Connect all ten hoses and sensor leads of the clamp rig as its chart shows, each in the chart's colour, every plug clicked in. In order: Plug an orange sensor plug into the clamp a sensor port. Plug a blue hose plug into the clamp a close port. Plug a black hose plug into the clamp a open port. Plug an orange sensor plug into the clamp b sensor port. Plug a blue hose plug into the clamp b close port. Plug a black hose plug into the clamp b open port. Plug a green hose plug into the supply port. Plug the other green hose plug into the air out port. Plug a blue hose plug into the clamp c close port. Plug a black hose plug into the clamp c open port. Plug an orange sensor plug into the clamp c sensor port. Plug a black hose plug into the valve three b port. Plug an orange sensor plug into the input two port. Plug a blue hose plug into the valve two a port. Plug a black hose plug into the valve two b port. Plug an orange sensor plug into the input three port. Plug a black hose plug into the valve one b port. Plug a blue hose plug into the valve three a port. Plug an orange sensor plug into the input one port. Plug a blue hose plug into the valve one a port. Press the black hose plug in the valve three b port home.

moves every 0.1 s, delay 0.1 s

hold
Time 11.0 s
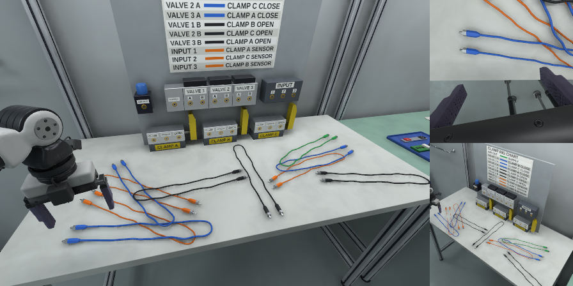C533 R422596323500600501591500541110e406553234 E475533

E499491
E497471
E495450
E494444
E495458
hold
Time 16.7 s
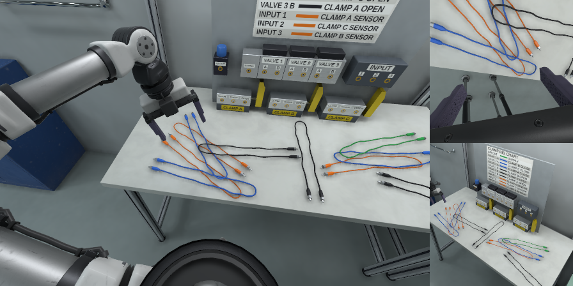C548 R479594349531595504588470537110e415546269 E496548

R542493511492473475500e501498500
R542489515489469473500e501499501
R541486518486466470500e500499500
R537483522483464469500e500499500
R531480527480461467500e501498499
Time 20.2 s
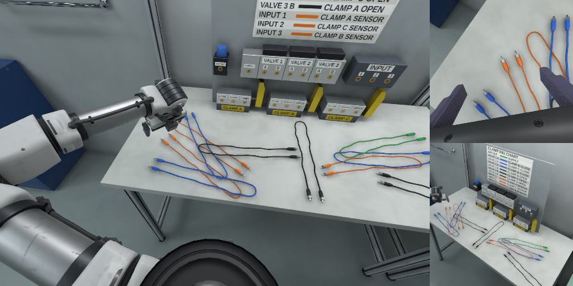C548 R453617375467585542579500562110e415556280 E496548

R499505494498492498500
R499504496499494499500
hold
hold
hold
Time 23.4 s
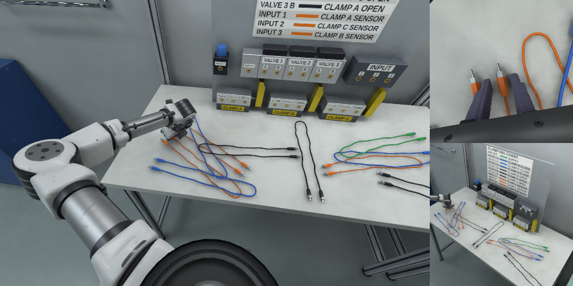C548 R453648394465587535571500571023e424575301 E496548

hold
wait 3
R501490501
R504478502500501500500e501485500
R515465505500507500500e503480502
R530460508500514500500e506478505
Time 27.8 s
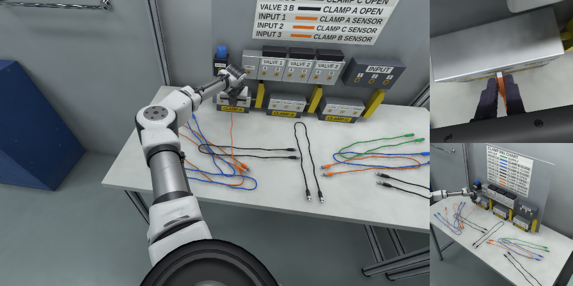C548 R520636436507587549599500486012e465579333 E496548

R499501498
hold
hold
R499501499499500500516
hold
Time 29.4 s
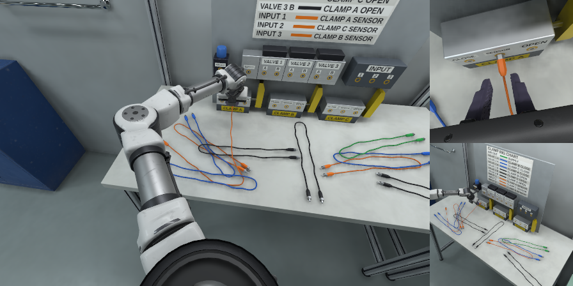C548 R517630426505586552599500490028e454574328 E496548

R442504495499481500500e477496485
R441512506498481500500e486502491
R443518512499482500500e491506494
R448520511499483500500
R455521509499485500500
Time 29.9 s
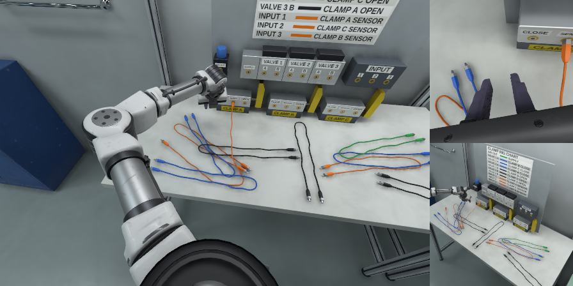C548 R491632424490586550598500519028e444573322 E496548

R464519508499487500500
R474517505500492500500
R483513503500496500500
R491507502
R497502501
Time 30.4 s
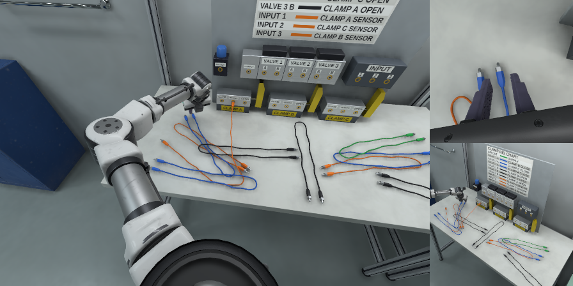C548 R474641428482587546593500537028e443578321 E496548

hold
hold
hold
R500505502
R499511504e504502503
R499516505500501501500
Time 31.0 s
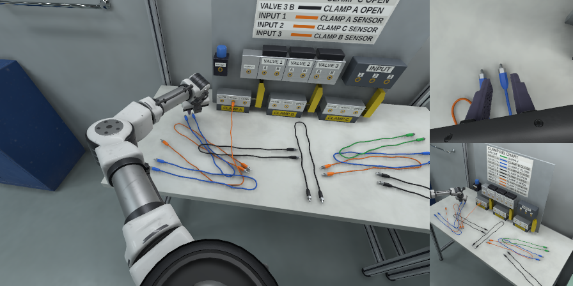C548 R473642428482587546593500537028e443579321 E496548

R499516505
R499514504500501500500
R499510503
R499505501
hold
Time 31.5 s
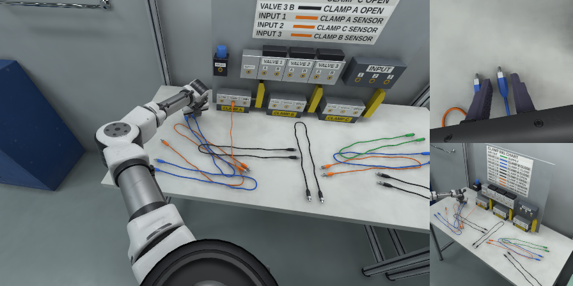C548 R472649431482587546593500536028e445582322 E496548

hold
R500500500500500500497
hold
R500500500500500500472
hold
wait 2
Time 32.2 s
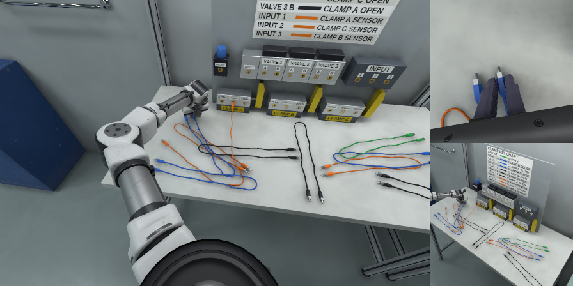C548 R472649430482587546593500536013e446583322 E496548

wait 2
R501491500
R503480499500501500500
R510465495500507500500e492481495
R520458491500513500500
R536462483500518500500
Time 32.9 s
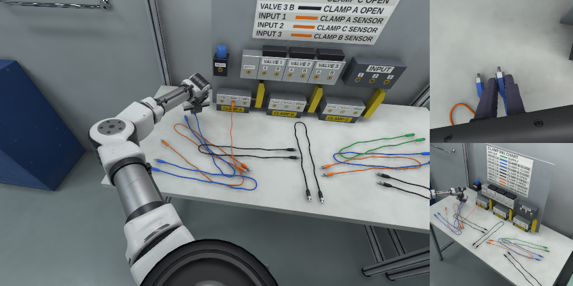C548 R475640429484587548595500530012e444579321 E496548

R550475478500521500500e493485494
R559490482500522500500e501493500
R558499493500521499500e510500507
R545509511499518499500
R527512526500514500500
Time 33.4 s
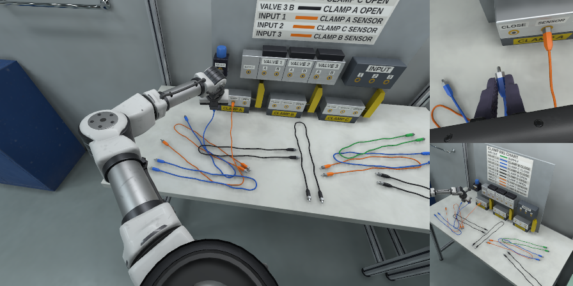C548 R500632422502586550600500496012e443573321 E496548

R512512529500508500500
R505508522
R501504512
R500501505
hold
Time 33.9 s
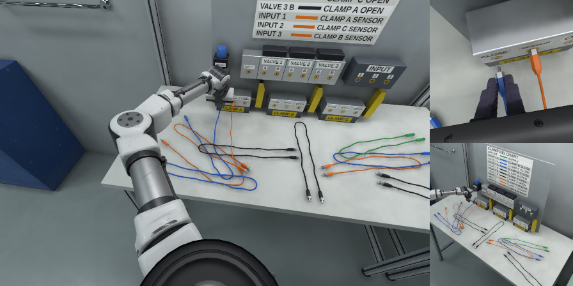C548 R505636433507587549599500486012e453579327 E496548

hold
hold
R500500504
R501500507
R502500508501500500500
R501500507
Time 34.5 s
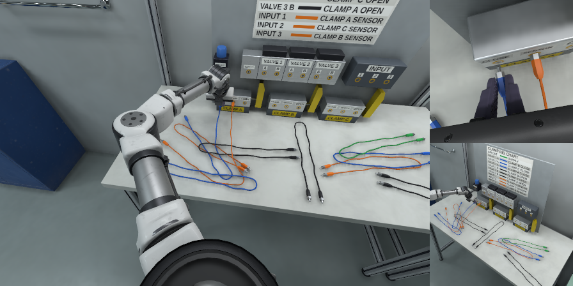C548 R505636435507587549599500486012e454579328 E496548

R501500506
R501500506
R501500508
R501500510e510498506
R501501513
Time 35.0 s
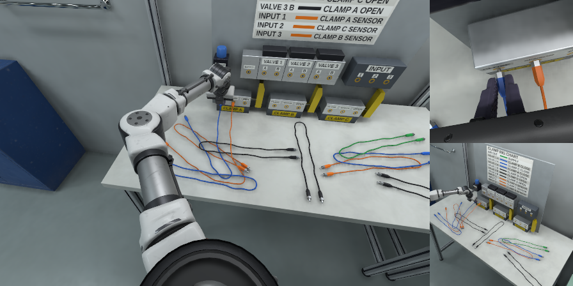C548 R506636437507587549599500486012e457580330 E496548

R501501515503500500500
hold
hold
R500501504
R499501499
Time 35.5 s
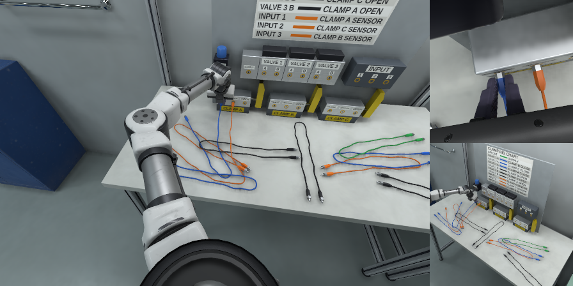C548 R506636439507587548599500486012e460579331 E496548

R499501498
hold
hold
R500500499500500500516
hold
hold
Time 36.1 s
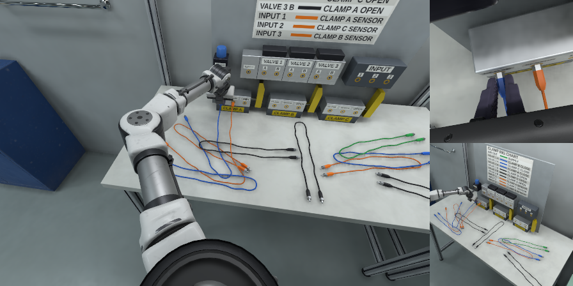C548 R506636438507585552599500486012e457580329 E496548

R499500498
hold
hold
R500499499
R499495492
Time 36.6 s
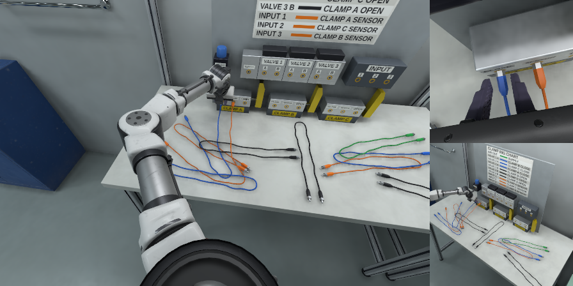C548 R506636438507585552599500486028e457580329 E496548

R499488482500501500500
R502480469500505500500e473484484
R509477458499511500500e468483479
R525482451499521500500e472489481
R541490451499529500500e481497486
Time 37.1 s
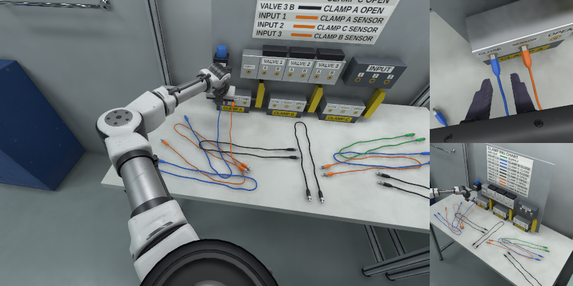C548 R507629426510585551598501479028e447574324 E496548

R554499454499533500500e493504495
R559504458499534500500e502511502
R563507461499535500500e510513509
R562510462499535500500e516513512
R561510463499534500500e521513514
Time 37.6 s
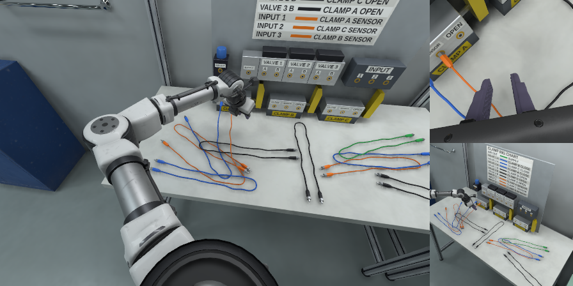C548 R532629404534586538573501432028e444577322 E496548

R560510463499534500500e525517515
R559512463499533500500e529517516
R556515464499532500500e532515516
R548518469500528500500
R539517475500523500500
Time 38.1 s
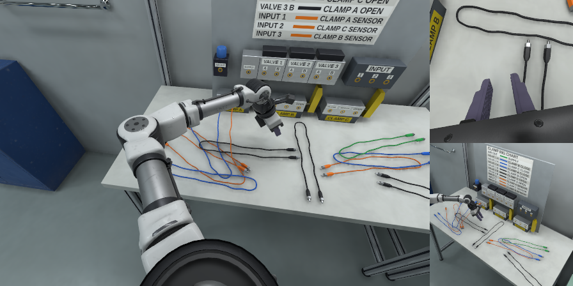C548 R562634386549587512523500403028e457584329 E496548

R527516482500514500500
R518513488500507500500
R509508495
hold
hold
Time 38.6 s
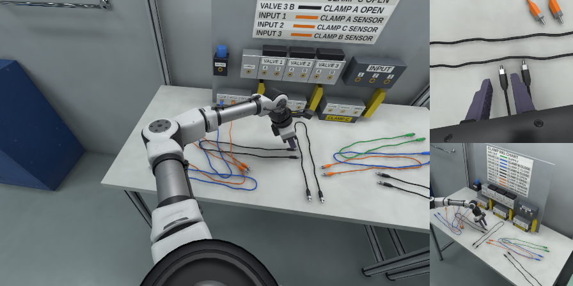C548 R575641377550587500500500400028e467589333 E496548

hold
hold
R500506500500501500497
R502512501500502500500
R503517501500502500500e506507501
R504517501500502500500e506506501
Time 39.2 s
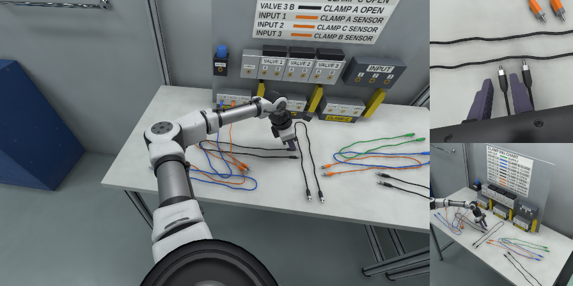C548 R575644378550587499499500400025e467591333 E496548

R504514500
R503511499500501500497
R501505499
R500502499
hold
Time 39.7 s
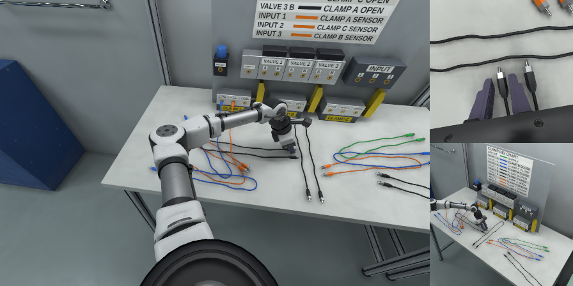C548 R577650377550587498497500400022e469594333 E496548

hold
R500500500500500500478
hold
hold
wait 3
R499490501
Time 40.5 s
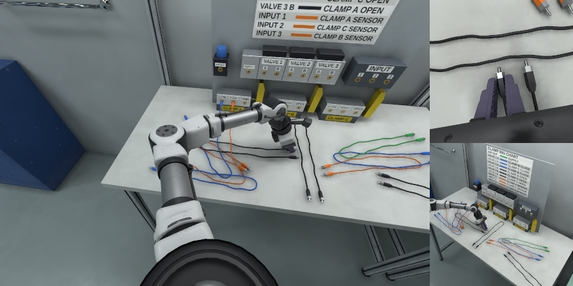C548 R577650377550587498497500400012e469594333 E496548

R497480502500498500500
R490467509500489500500e488478499
R481463516500479500500
R467465527500469500500
R455475534500462500500e471475489
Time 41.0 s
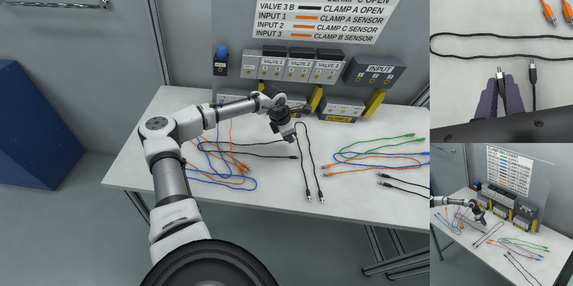C548 R571637382549587508516500401012e465586332 E496548

R448484540500459500500e472475488
R446491541500458500500e479479490
R446498542499458500500e485486492
R447499545500458500500e493488496
R453503549500459500500e506491503
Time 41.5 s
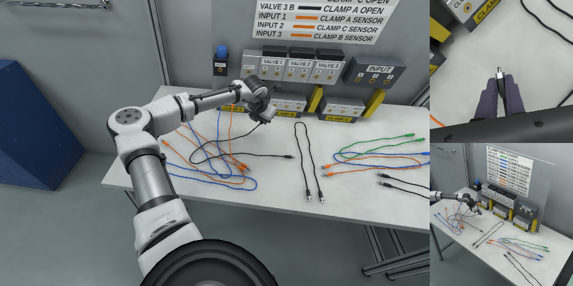C548 R545632402532587538577499436012e453577327 E496548

R462507550500462501500e519497510
R476510547500469501500e528502514
R488510541500478501500e532504515
R497510531500488500500
R501507522
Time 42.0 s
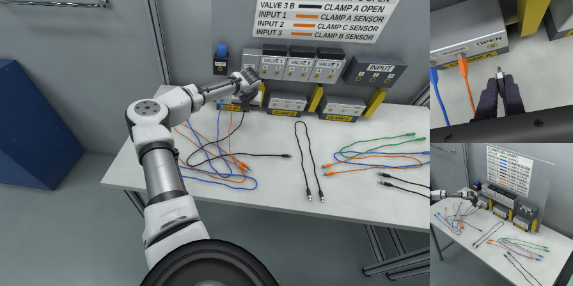C548 R531634425508587549599500484012e462574331 E496548

R502505512
hold
hold
hold
hold
R501500503501500501500
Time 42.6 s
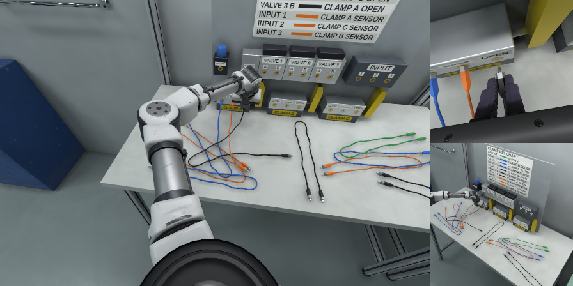C548 R532635429508587549599500485012e467576333 E496548

R502500505
R502500506
R502500506
R501499506
R501499507
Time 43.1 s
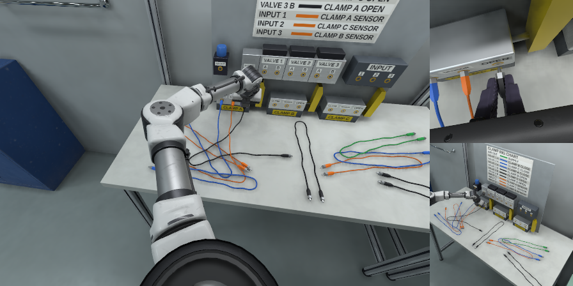C548 R533635431507587550599501485012e469577334 E496548

R501500507
R501499509
R502500511502500499500
R502500513503500499500
R501500512
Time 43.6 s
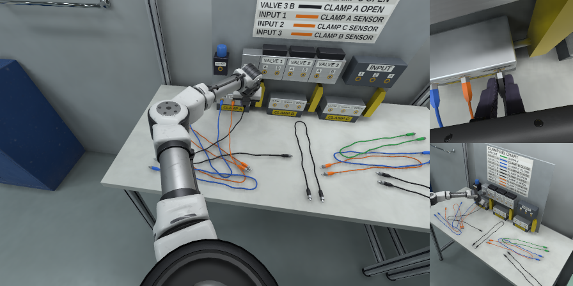C548 R533635434507587548599500486012e472578335 E496548

hold
R501500508503500500500
hold
hold
R500500503
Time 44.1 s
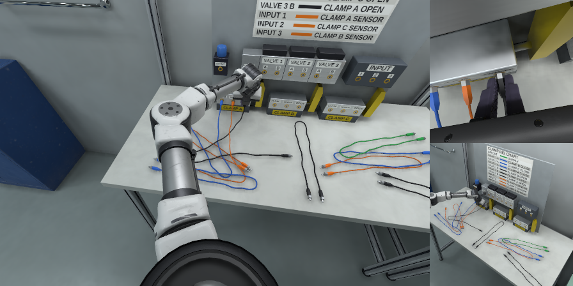C548 R533635435507587549599500486012e473578336 E496548

R499500498
R499500497
hold
hold
R500500498499500500516
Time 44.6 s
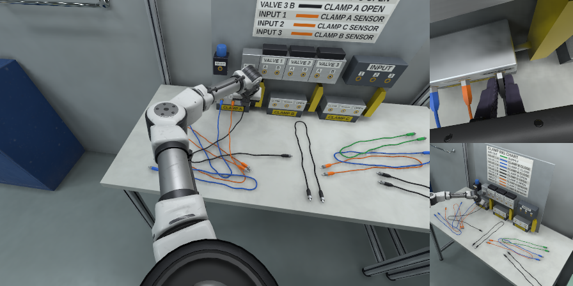C548 R533635434507585552599500486012e470578334 E496548

hold
hold
hold
hold
hold
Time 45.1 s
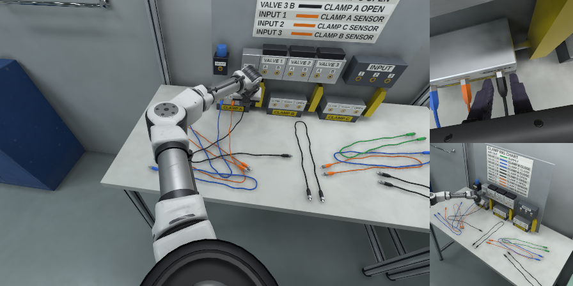C548 R533635434507586551599500486028e470578335 E496548

R500499498
R499494492
R498488483500501500500e484487494
R496481472500508500500
R497479462500518500500
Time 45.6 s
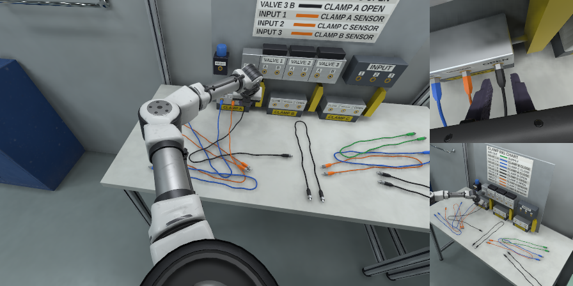C548 R532632429508586551599500484028e467575334 E496548

R498483458499530500500
R499490456499538500500e458503478
R499496456499543500500
R500499455499544499500
R499503454499544500500
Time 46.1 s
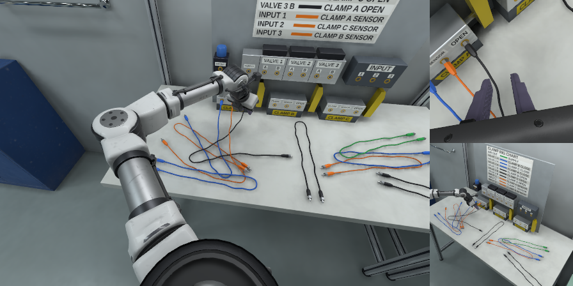C548 R531627408533586538574501433028e448575324 E496548

R499505453500544500500e481521485
R498508453500544500500e486519488
R497509453499544500500e491520491
R496511453499544500500e496519495
R496511454499544500500e500515498
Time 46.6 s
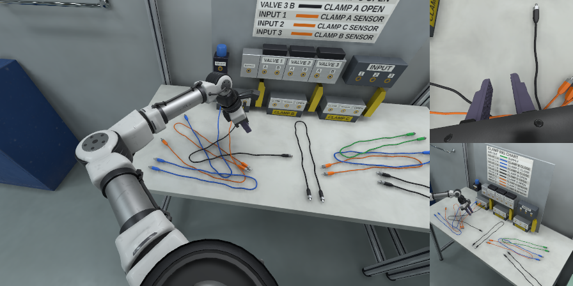C548 R530629385550587505509501400028e438584317 E496548

R495513455499544500500e502512500
R494514457499542500500e504510502
R494515463499538500500
R495515469500531500500
R496514476500522500500
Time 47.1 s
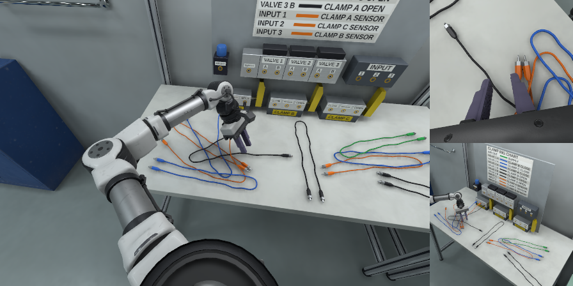C548 R527636364541587472443500418028e439590316 E496548

R497513481500513500500
R498508489
hold
hold
hold
R505502498
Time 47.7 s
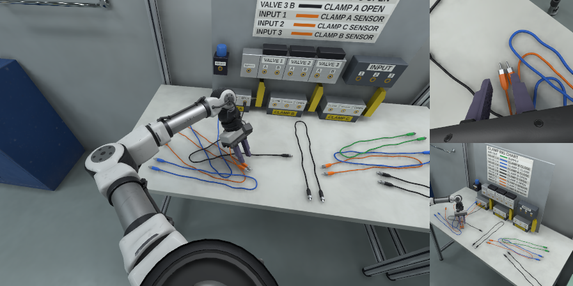C548 R526640358536587466431500428028e439594316 E496548

R510504495e503498503
R515506493500499500500e505500504
R516508492
R516511493500498500500
R513514493
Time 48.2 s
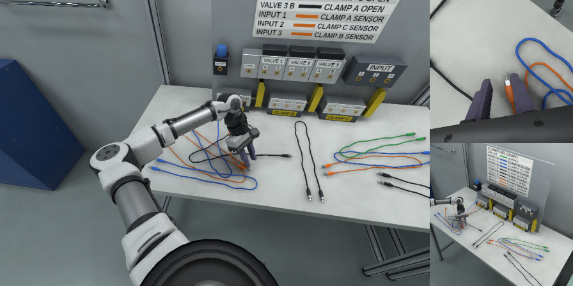C548 R532643355536587466431500427028e440594317 E496548

R508514496
R503512497
R495507494
R490503489
R490501490
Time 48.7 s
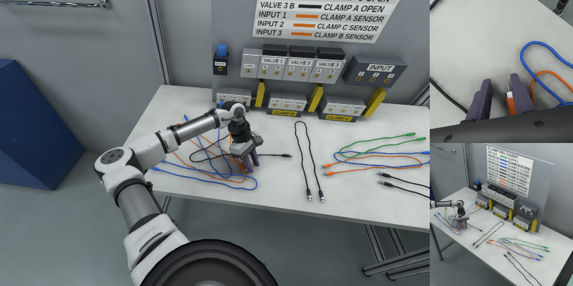C548 R533648352537587466432500426028e441598317 E496548

hold
R501501501
R504501506e506497506
R499501510e504495505
R492501512
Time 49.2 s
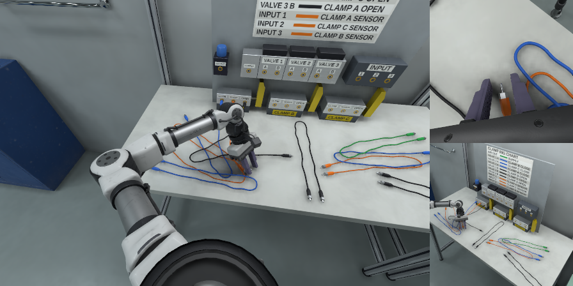C548 R533648352537587466432500426029e440598315 E496548

R486501512
R485501510
R490501507
hold
hold
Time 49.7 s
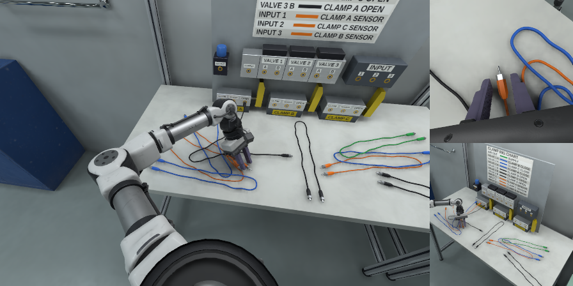C548 R528648356537587466432500426028e439597315 E496548

R499502501
hold
hold
R499503501
R499504501500500500472
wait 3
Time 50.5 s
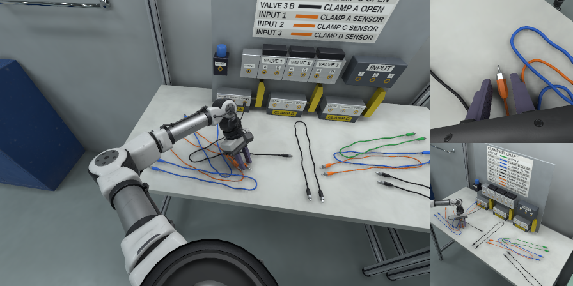C548 R527648356537586465432499426023e439597315 E496548

hold
hold
hold
hold
R502494502
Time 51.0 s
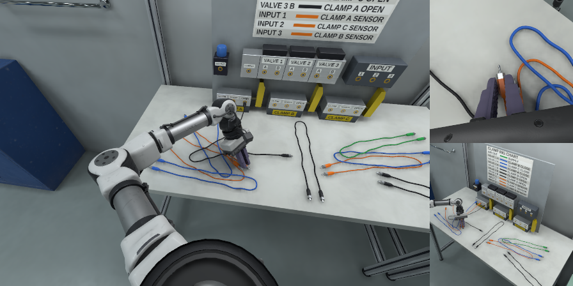C548 R527648356537586465432499426012e439597315 E496548

R504483504501497500500
R512469510501487500500e499484503
R519463517500476500500e499479504
R530466526500466500500e504482507
R537476533500460499500e510484511
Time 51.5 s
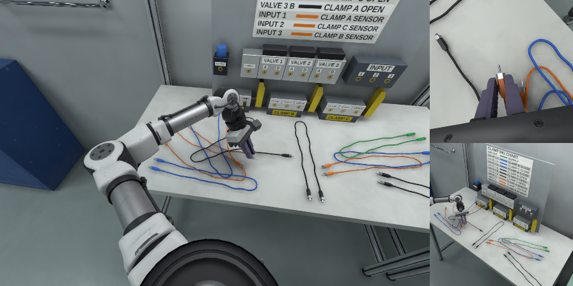C548 R533636361543587475450500413012e439592316 E496548

R542484537500457499500e513483513
R542490539500456499500e518481516
R542494539500456499500
R541496540501456500500
R540498540501456500500
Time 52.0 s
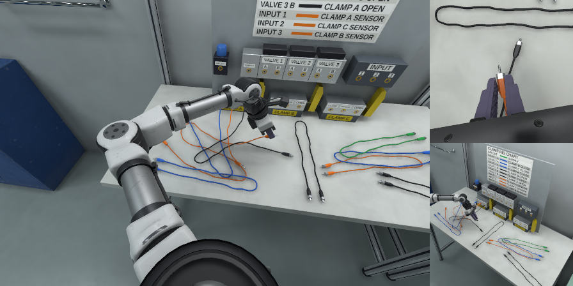C548 R553630379549586510522499402012e447583323 E496548

R539499541501456500500e547476524
R536500543501456500500e553481523
R533501544501456500500e562485522
R529504545501457500500e565492518
R525507545501459501500e570499514
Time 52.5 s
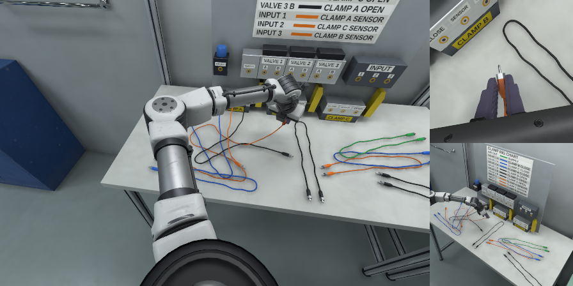C548 R572629400529586541583499444012e471574335 E496548

R518508543501466501500e562503508
R511510539501474501500e554508504
R505510533501485501500e538507500
R503509524
R500505514
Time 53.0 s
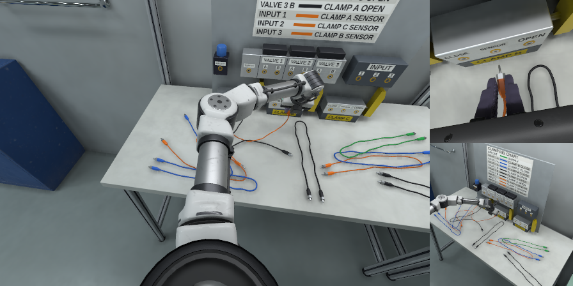C548 R579633419507586550599500486012e499575338 E496548

hold
hold
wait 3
R500500500
R501500502501500500500
R502500504
